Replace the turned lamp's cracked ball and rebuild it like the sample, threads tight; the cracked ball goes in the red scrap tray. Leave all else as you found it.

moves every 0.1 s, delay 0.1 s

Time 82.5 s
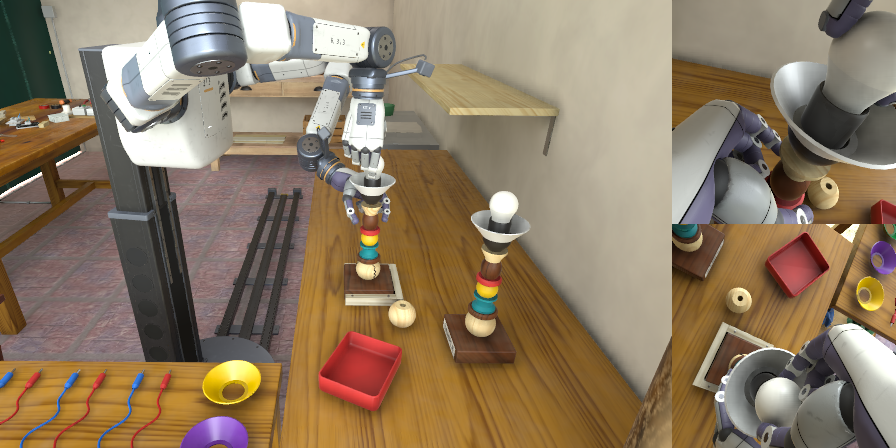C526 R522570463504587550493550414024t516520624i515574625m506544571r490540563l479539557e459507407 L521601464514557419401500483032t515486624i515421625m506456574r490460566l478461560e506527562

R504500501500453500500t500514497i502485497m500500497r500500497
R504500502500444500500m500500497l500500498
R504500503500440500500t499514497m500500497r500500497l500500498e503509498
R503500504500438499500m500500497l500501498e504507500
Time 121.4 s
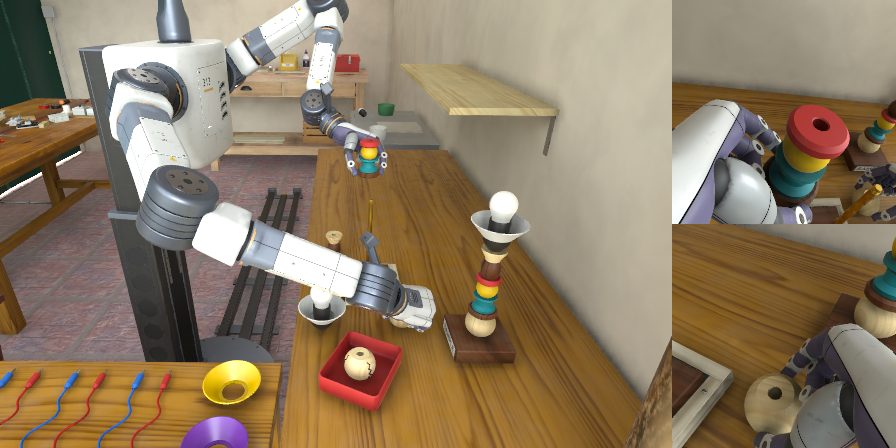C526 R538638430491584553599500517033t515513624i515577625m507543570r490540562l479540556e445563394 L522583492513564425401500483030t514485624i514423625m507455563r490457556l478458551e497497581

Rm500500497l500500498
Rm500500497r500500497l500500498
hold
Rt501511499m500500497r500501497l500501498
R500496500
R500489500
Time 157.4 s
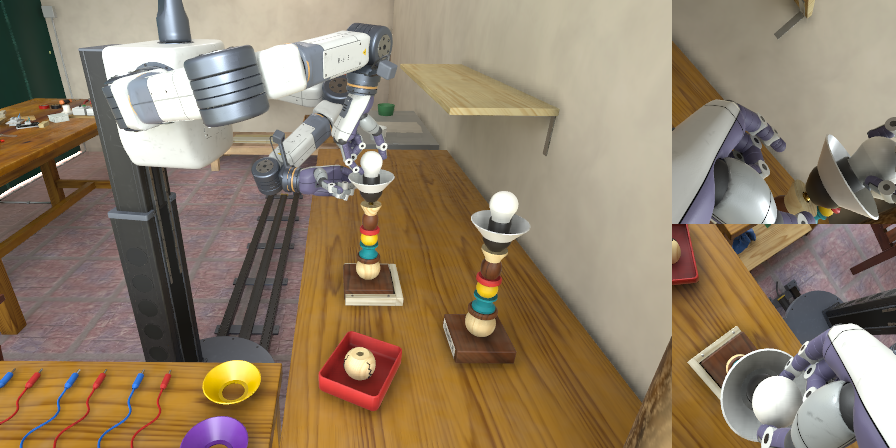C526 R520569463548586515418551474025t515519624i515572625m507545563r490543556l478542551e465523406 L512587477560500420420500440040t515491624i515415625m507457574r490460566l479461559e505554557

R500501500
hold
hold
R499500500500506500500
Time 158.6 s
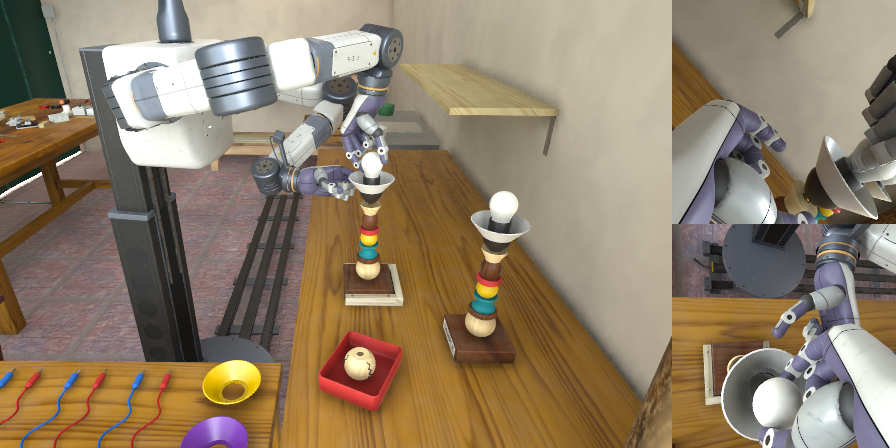C526 R521569464532587462443550566025t513518624i515572625m507545563r490543556l478542551e468520410 L512587477560500420420500440040t515491624i515415625m507457574r490460566l479461559e505554557

R505499501500563499500e498492501
R505499500500563499500t504516497e496491499
R505499499500563499500e495493497
R504499498500562499500e495493497
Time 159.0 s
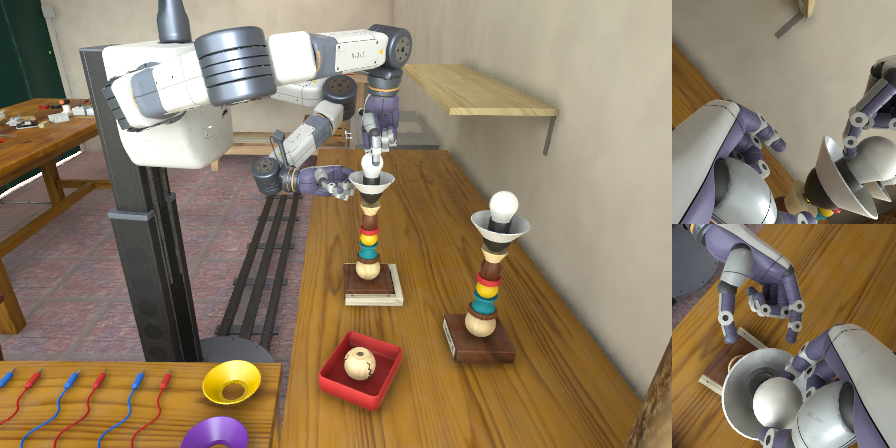C526 R521569464491587451514550585025t513518624i515572625m507545563r490543556l478542551e467517410 L512587477560500420420500440040t515491624i515415625m507457574r490460566l479461559e505554557

R504499497500562500500e493490497
R503499496500562500500e493489497
R503499497499562500500e492488497
R501499496499562500500
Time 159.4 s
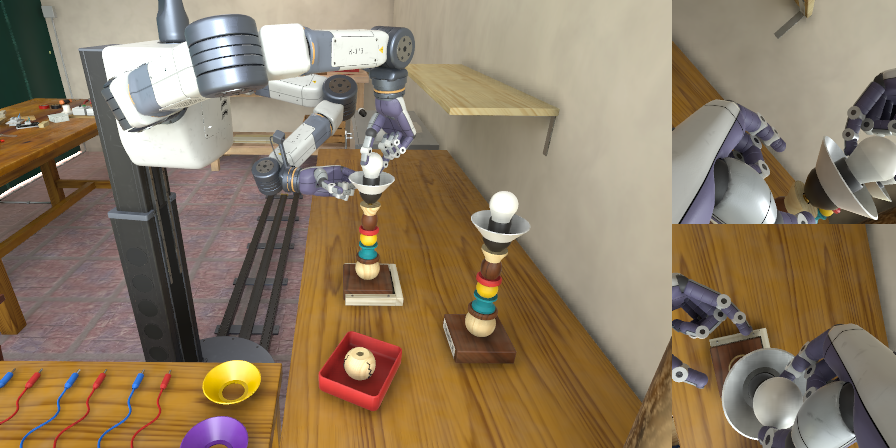C526 R522569463456586476575550543025t514518624i515572625m507545563r490543556l478542551e464513409 L512587477560500420420500440040t515491624i515415625m507457574r490460566l479461559e505554557

R500499496499561500500
R499499495499563500500t505516497e490487497
R498499495499562500500e491485499
R497499496499563500500e492486500
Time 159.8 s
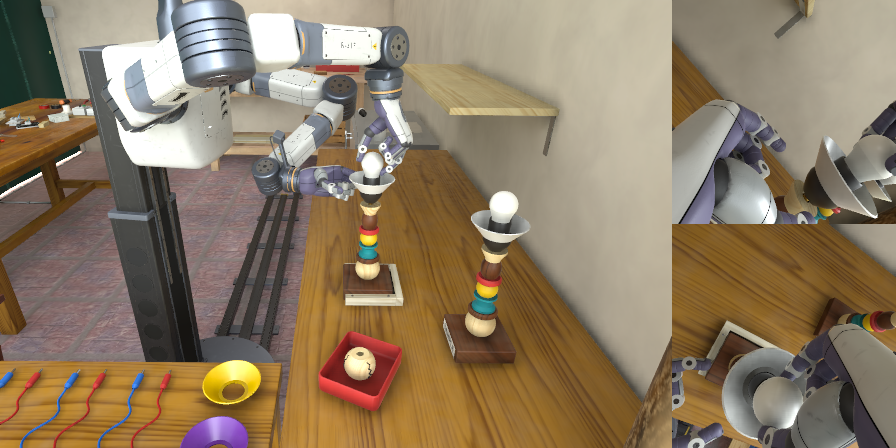C526 R521569463453587518581550470025t515518624i515572625m507545563r490543556l478542551e460509407 L512587477559500420420500441040t515491624i515415625m507457574r490460566l479461559e505554557

R497499497500562501500e494488501
R496499497500562501500
R496499498500561501500e496488504
R496499499500558501500e497487506
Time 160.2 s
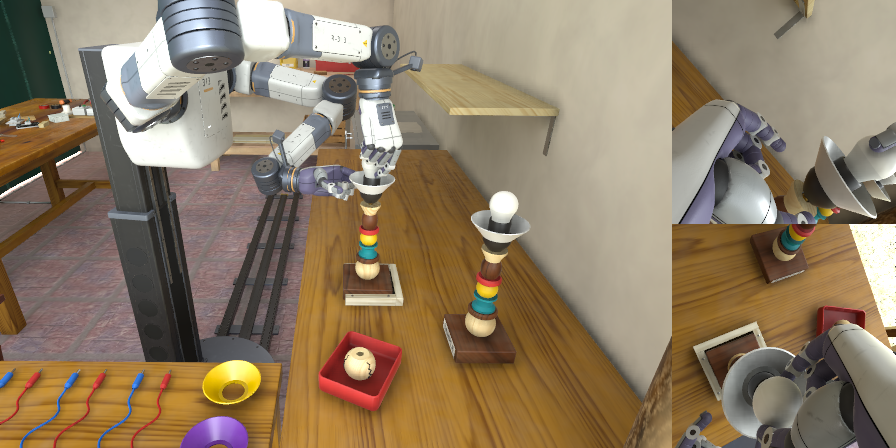C526 R521569463483586547530550419025t515518624i515572625m507545563r490543556l478542551e458504408 L512587477560500420420500440040t515491624i515415625m507457574r490460566l479461559e505554557

R496499501500553501500e499488507
R497499501500541501500
R498499501500528500500
R500499500500515500500
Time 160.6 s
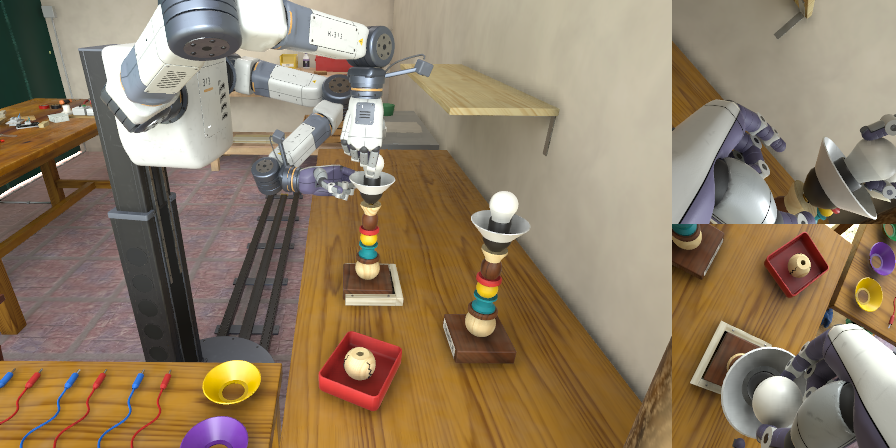C526 R521570463512587548478550416025t516519624i515572625m507545563r490543556l478542551e457500410 L512587477560500420420500440040t515491624i515415625m507457574r490460566l479461559e505554557

R500499500
hold
Rt502516497
hold
R501499500501498500500t501508499i501492499
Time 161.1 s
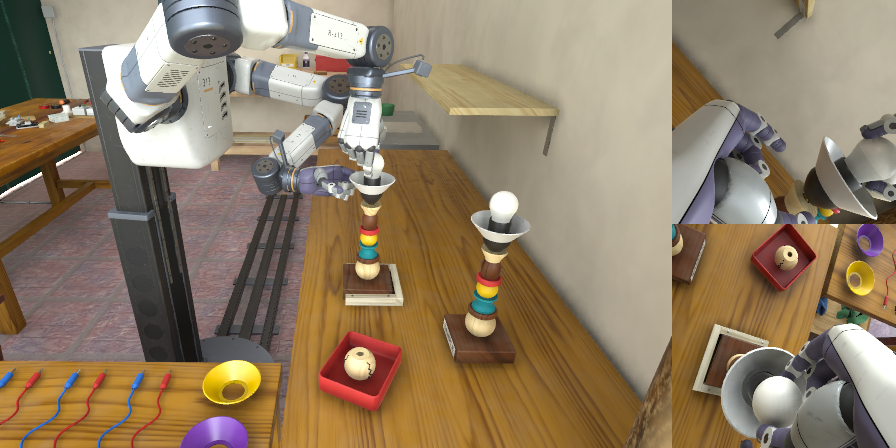C526 R521569463515587547474549417025t515519624i515572625m507545563r490543556l478542551e458500410 L512587477560500420420500440040t515491624i515415625m507457574r490460566l479461559e505554557

R501499500501494500500t501500500i500499500
R502499499501485500500t500498500i500502500
R503500499500473500500t500496500i500504500
R504500500500459500500t500496500e500506496
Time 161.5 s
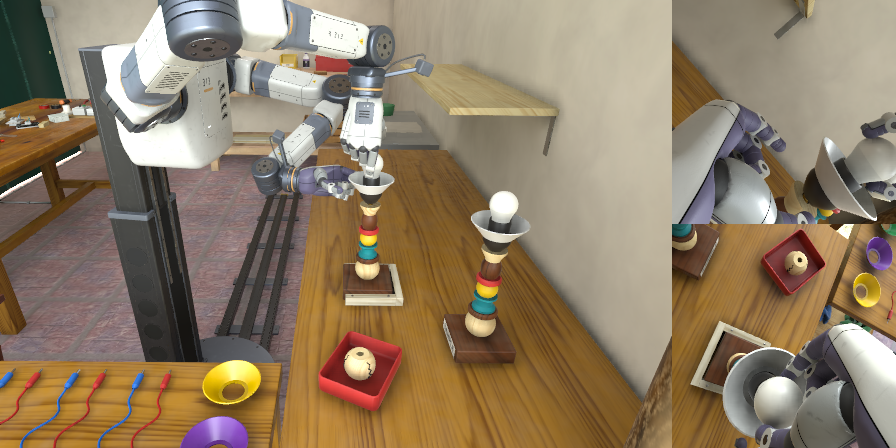C526 R521569463504587550492550414029t516516624i515576625m507545563r490543556l478542551e458502409 L512587477560500420420500440040t515491624i515415625m507457574r490460566l479461559e505554557

R504501502500448500500e501508496
R504500502500440499500t499500500i500502500m500499504r500499502l500500502e503511496
R504500503500438499500m500500506r500498506l501498505e504512496
R503500503500437500500m500500506r500499504l501497505e506512498
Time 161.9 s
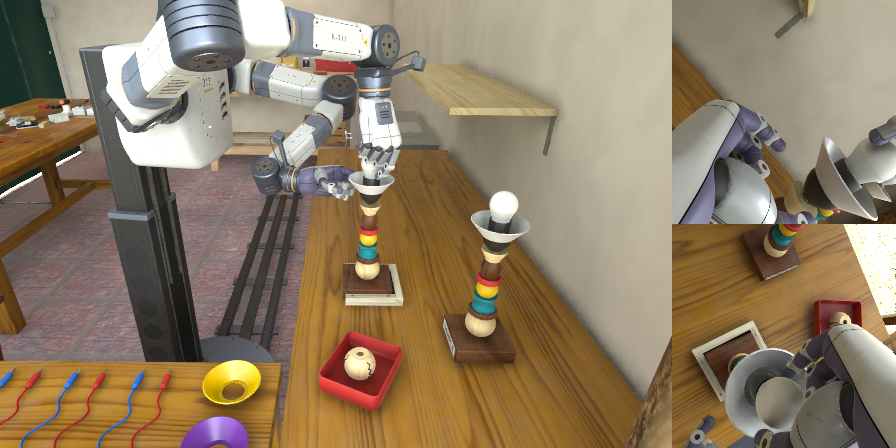C526 R521569463468587538556550434032t515514624i515578625m507544567r490542558l478541553e459506408 L512587477560500420420500440040t515491624i515415625m507457574r490460566l479461559e505554557

R503501505500436500500m499500506l501498505
R502500505500437500500m499499505r500498503l500500503e508512501
R500500505500437500500r500498504l500500502e507510502
R499500505500437500500m500500502l500500502e508510503
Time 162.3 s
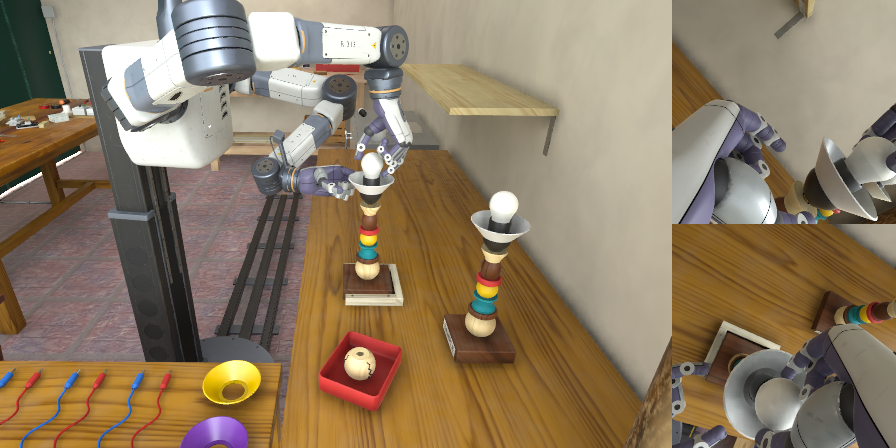C526 R522569463449586499586551502032t515515624i515579625m506543573r490539563l478540558e462511408 L512587477560500420420500440040t515491624i515415625m507457574r490460566l479461559e505554557

R498500505501437499500r500500502e508511503
R497500504501438500500e507510503
R496501503500437500500r500501501e507510503
R496500503500437500500r500501501e507510503
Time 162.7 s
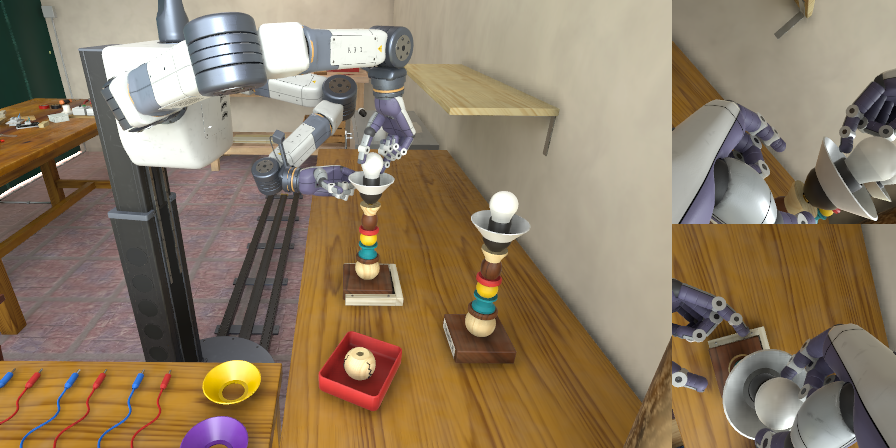C526 R521569464469586460552550569032t515515624i515579625m506544574r490540565l478539559e465515410 L512587477560500420420500440040t515491624i515415625m507457574r490460566l479461559e505554557

R495500502500437500500e506510502
R495500501500437500500e504509501
R495500499500437500500e503509500
R495500498501438500500e501508498
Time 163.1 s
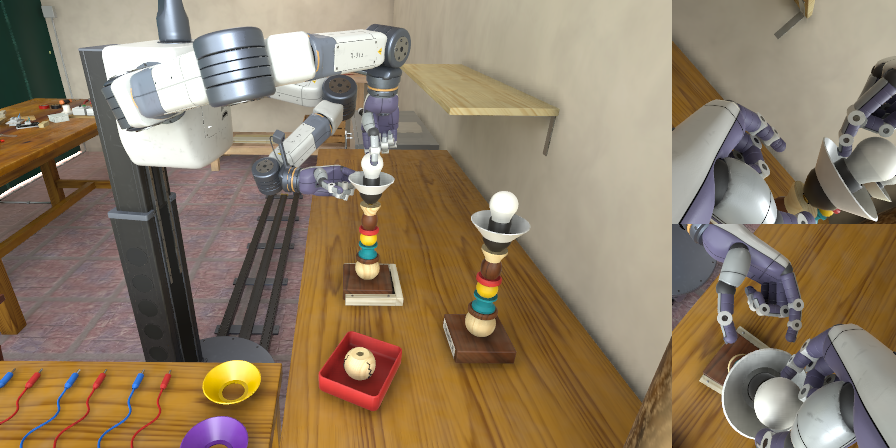C526 R521569464512586451479550584032t515515624i515579625m506544574r490540566l478539559e467519410 L512587477560500420420500440040t515491624i515415625m507457574r490460566l479461559e505554557

R496500497501438500500e500505498
R497500497500437500500e499505497
R497501496500437500500
R498500495500439500500
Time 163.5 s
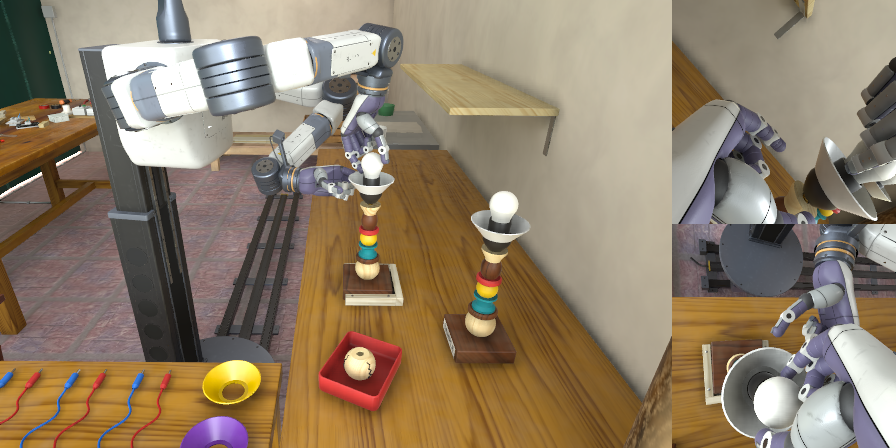C526 R521569464545587479422550538032t515515624i515579625m506544574r490540566l478539559e467521409 L512587477560500420420500440040t515491624i515415625m507457574r490460566l479461559e505554557

R500500495500443500500e496503495
R501500496500453500500
R501500498500466500500
R500501499500479500500
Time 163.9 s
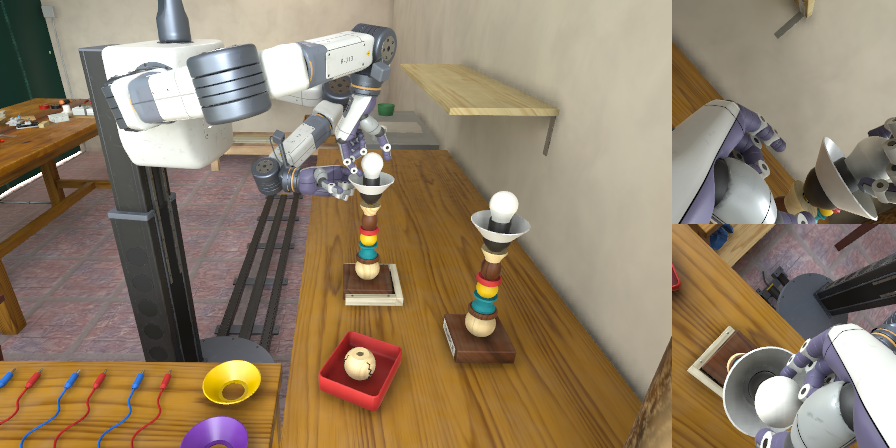C526 R521569463549587512415550481032t515515624i515579625m506544574r490540566l478539559e465523407 L512587477560500420420500440040t515491624i515415625m507457574r490460566l479461559e505554557

hold
hold
R500499500499500500500
hold
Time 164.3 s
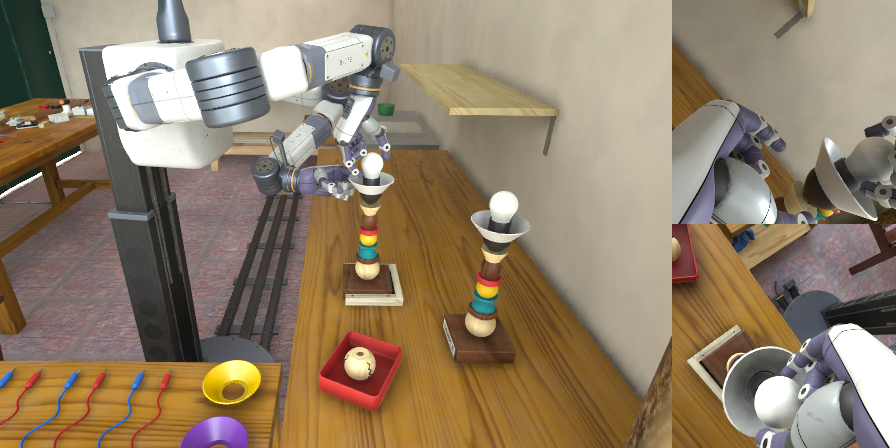C526 R521569463547587515417550474032t515515624i515579625m506544574r490540566l478539559e465523406 L512587477560500420420500440040t515491624i515415625m507457574r490460566l479461559e505554557

R500500500500500500500
Rt500505500i500495500
hold
R500500500500501500500t500505500i500495500
